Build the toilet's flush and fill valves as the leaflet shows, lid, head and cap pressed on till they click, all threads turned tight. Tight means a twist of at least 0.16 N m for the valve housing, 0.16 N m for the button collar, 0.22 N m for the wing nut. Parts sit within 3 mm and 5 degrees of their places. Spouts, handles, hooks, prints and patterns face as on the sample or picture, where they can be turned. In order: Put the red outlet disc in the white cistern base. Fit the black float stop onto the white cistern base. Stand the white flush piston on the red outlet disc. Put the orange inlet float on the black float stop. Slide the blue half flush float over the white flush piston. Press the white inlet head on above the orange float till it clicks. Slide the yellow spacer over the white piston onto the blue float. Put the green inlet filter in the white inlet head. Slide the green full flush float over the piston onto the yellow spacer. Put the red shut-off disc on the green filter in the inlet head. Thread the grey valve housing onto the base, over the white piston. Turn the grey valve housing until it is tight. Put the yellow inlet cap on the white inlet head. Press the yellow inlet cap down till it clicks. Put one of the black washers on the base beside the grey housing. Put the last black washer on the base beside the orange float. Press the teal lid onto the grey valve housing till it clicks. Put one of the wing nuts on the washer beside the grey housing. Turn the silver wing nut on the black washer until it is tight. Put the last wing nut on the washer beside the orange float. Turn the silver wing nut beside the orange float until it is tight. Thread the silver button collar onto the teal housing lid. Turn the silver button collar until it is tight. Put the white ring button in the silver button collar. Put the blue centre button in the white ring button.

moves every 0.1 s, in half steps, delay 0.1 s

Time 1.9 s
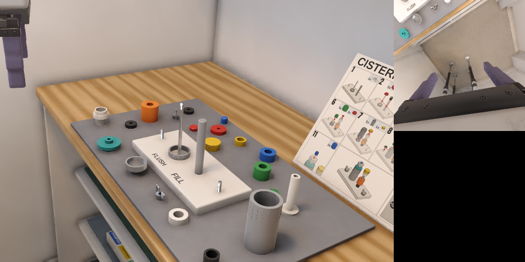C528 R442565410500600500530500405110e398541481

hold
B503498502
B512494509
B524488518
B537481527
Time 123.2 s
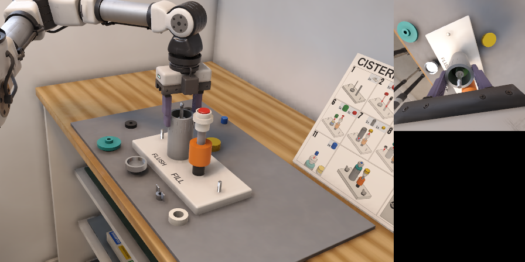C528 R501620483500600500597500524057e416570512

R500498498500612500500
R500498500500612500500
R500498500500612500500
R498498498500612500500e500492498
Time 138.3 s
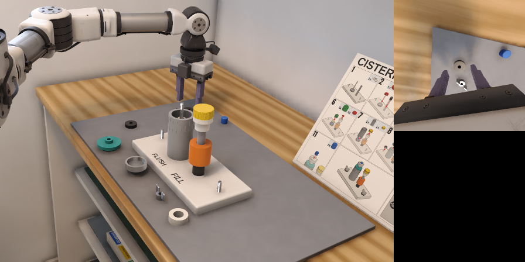C528 R503640552499600500585501447052e423580513

hold
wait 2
R500506500
R502514500
R502524500
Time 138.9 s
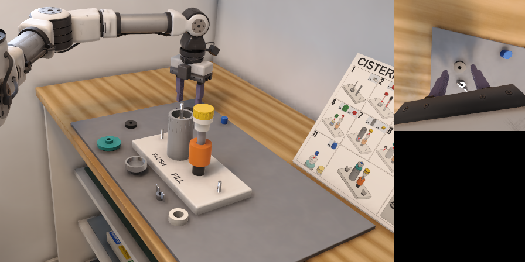C528 R504640552499600501585501447052e423581513

R502528500500500498500
R500524500
R500514500
R500506500
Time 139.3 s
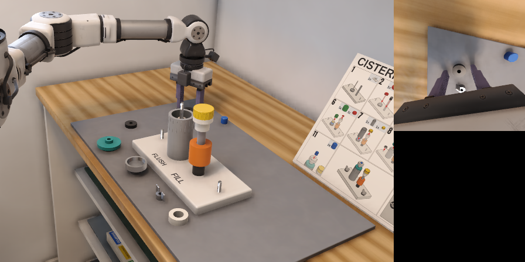C528 R504645552500600500585500447052e422583513

hold
hold
R500500500500500500475
hold
hold
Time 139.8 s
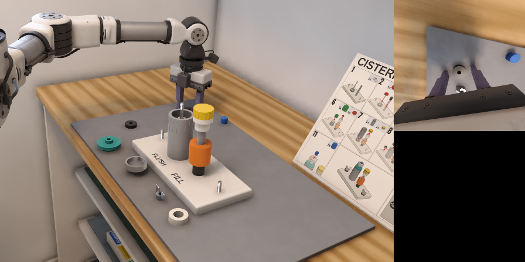C528 R504646552500600500585500447052e422583513

hold
hold
hold
R500498500
R500488498500500500495
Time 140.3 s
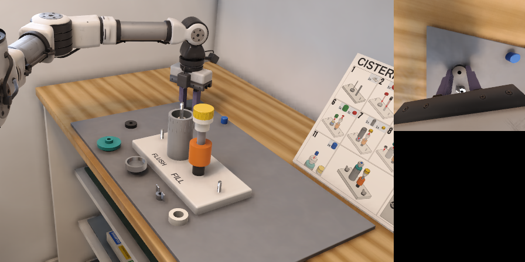C528 R504646552500600500585500447030e422583513

R497472496
R493450483500494500500
R491436465500490500500
R482432438500482500500
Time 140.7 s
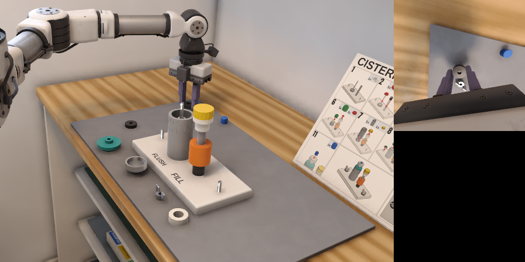C528 R503637548500600501586500450030e420578513

R475440419498476500500
R471452403498472500500
R470466395498470500500
R469480391498468500500
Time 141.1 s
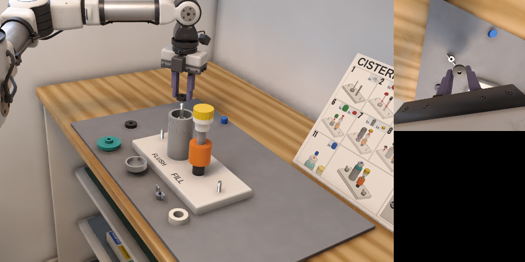C528 R498627530500600501594500466030e409572512

R469490389498466500500
R469500393498468500500
R471508401498472500500
R476518421498476500500
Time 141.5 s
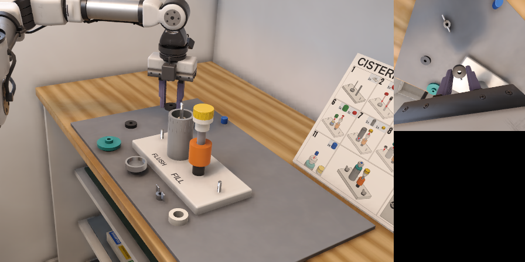C528 R492626509500600501599500487030e401569511

R483522442498482500500
R491522467498490500500
R498518484
hold
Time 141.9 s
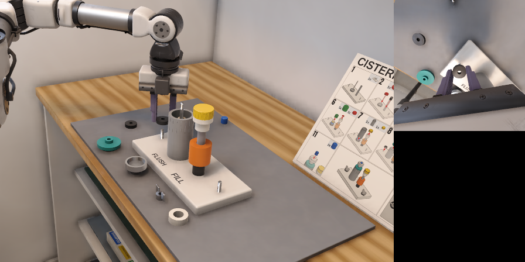C528 R489630501500600500600500496030e399570511

R500504498500500500500
R500500500
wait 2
R500506500
R500514500
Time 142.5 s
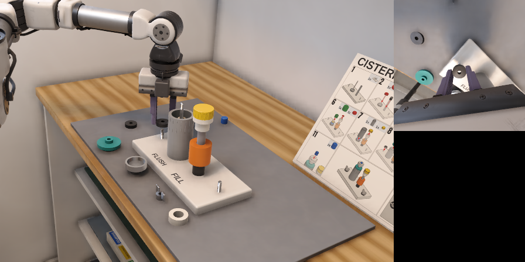C528 R489630501500600500600500496030e400571511

R500518500
R500516500
R500512500
R500510500
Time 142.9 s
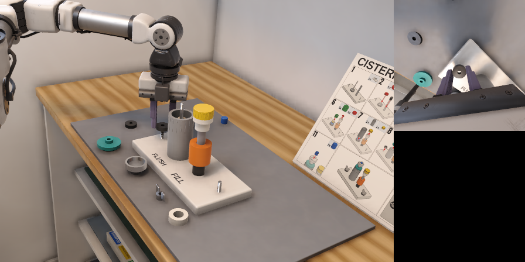C528 R489634501500600500600500496030e400572511

hold
hold
hold
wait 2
R500506500
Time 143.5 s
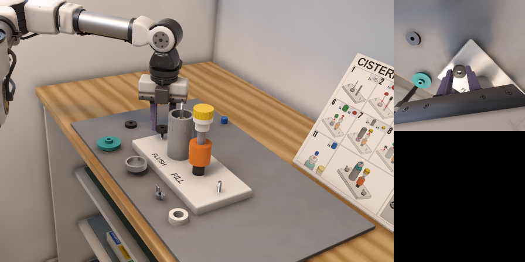C528 R489635501500600500600500496030e400572511

R500512500
R500520500
R500524500500500500514
R500520500
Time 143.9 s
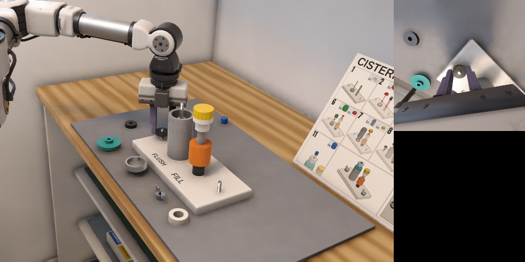C528 R489638501500600500600500496030e400574511

R500512500
hold
R500502500
hold
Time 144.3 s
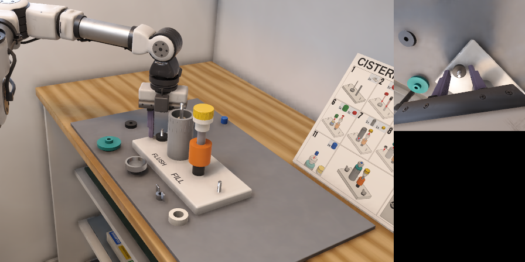C528 R489640501500600500600500496044e400575511

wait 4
R498488500
R495474505500500500508
R479458521
R462452542
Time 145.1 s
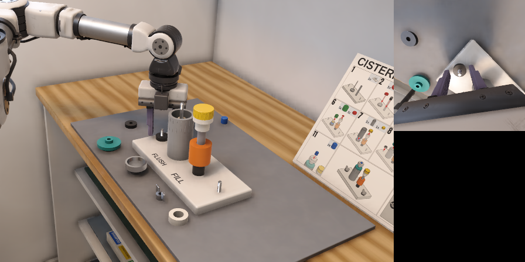C528 R488637501500600500600500496044e398573511

R443462563
R429480576
R425506578
R430524573
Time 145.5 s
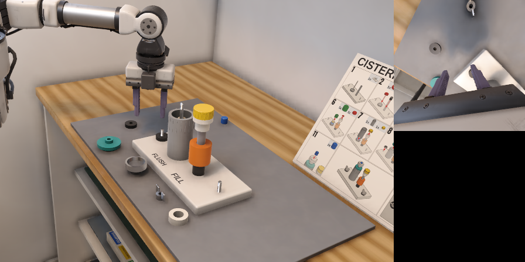C528 R476630514500600500600500496052e385571507

R448538555
R467540535
R484534517
R493524507
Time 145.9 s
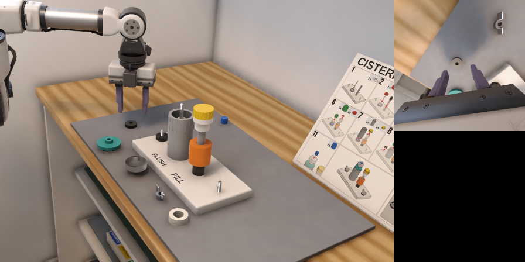C528 R467637524500600500600500496052e378576505

hold
hold
R502500500
hold
hold
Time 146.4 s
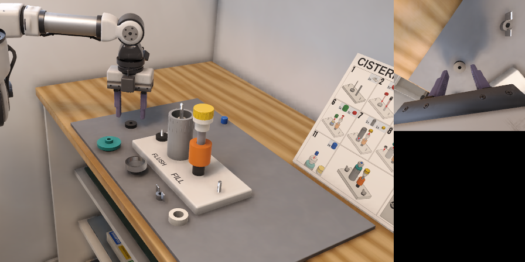C528 R466639525500600500600500496052e378576505

hold
R500506500
R500514500
R502524500
R502528500
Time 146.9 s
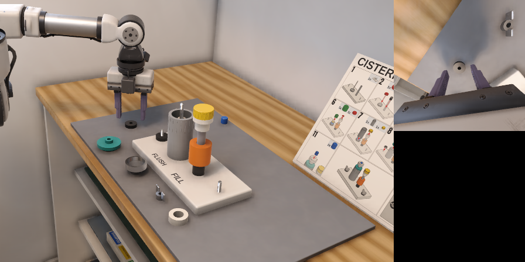C528 R466641525500600500600500496052e379578505

R500524500
R500514500
R500506500
hold
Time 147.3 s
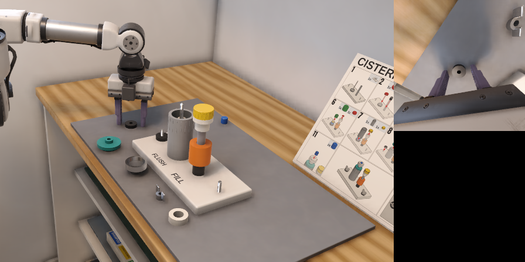C528 R467645525500600500600500496052e379579505

hold
R500500500500498500475
hold
R500500500500500500500
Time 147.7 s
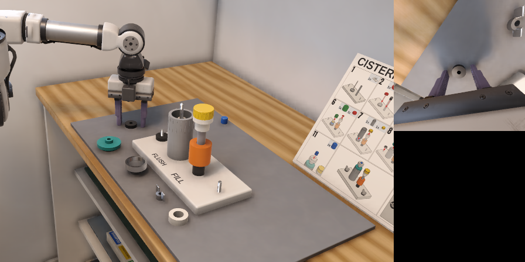C528 R467646525500600500600500497051e379579505

hold
hold
hold
R500498500
R500488498500500500495
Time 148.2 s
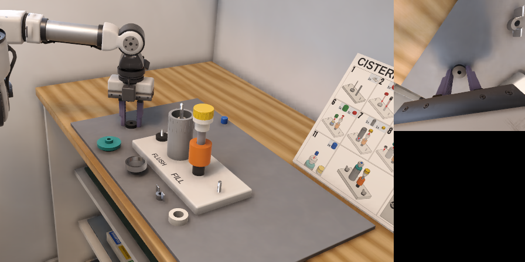C528 R467646525500600500600500496031e379579505

R503474495
R512454484
R522436470
R533422454
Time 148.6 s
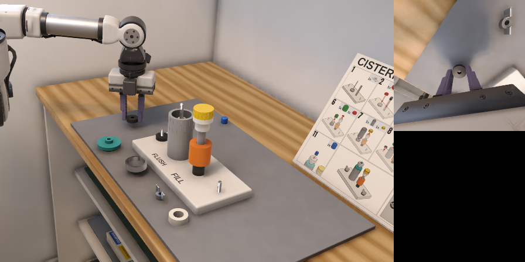C528 R469637522500600500600500496031e380575506

R542420443
R549422436
R550426432
R552430429
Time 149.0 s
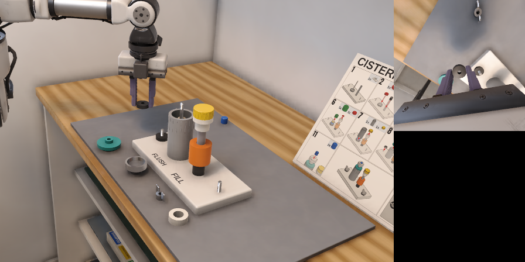C528 R478621509500600500600500496031e388566507

R554432427
R556436427
R557438424
R559442422
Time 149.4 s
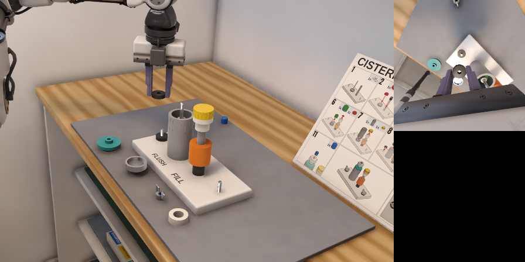C528 R490608494500600500600500496031e401557508

R559446420
R560452418
R562458418
R564466415
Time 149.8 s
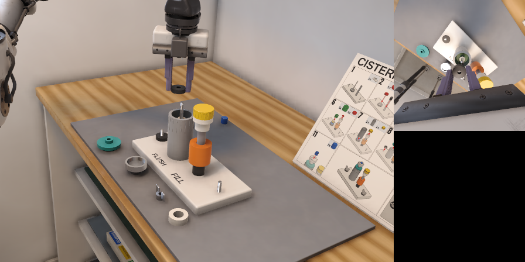C528 R502597478500600500600500496031e417549506

R566474413e600500491
R565490411e604512490
R566508413
R559534420
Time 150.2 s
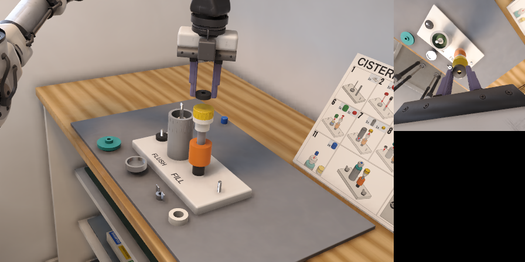C528 R515595460500600500600500496031e437549503

R550558432
R535584452
R523598468
R512604484
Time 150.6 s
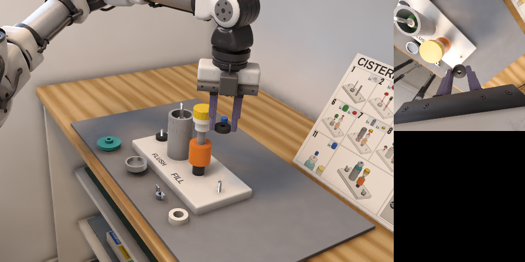C528 R523610449500600500600500497031e449553501

R505598493
R502582498
R500562500
R500540500
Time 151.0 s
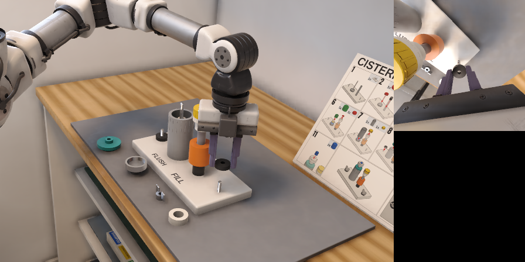C528 R524627448500600500600500496031e452561502

R498522502
R500510500
hold
R500500500
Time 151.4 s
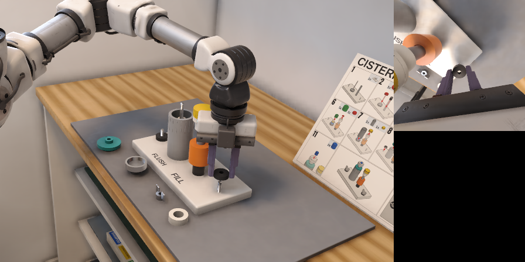C528 R524631448500600500600500496031e452563502

hold
hold
hold
R500506500
R498512500
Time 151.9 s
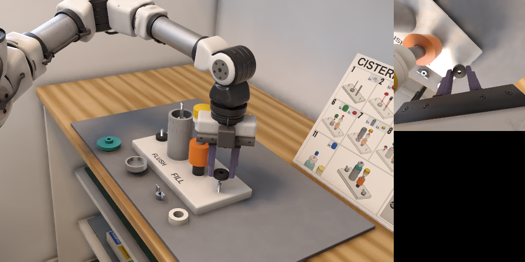C528 R524631448500600500600500496031e452563502

R498516500
R500516500
R500514500
R500510500
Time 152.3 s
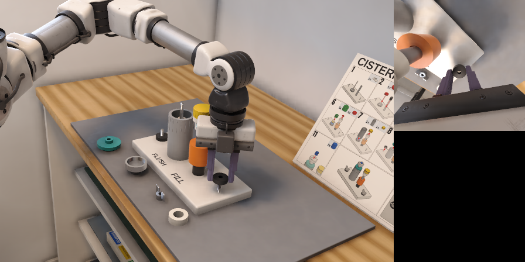C528 R524634448500600500600500496031e452564503

R500506500
hold
hold
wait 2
R500506500
